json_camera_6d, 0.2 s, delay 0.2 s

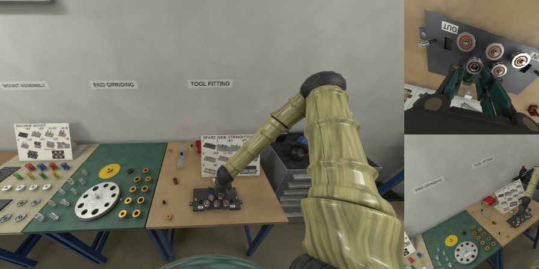R 110 347 811, -1 67 74, -100 2 -3, 32. Base. Head -17 36. Camera 1698, 0 -81 -58
{"arm": {"position": [0.110, 0.347, 0.811], "rotation": [0.039, 0.739, -0.673, -0.999, 0.025, -0.031], "gripper": 0.032}, "base": [0.000, 0.000, 0.000], "head": [-0.299, 0.621]}

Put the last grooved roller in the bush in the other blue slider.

{"arm": {"position": [0.110, 0.355, 0.816], "rotation": [0.038, 0.739, -0.673, -0.999, 0.024, -0.031], "gripper": 0.023}, "base": [0.000, 0.000, 0.000], "head": [-0.296, 0.621]}
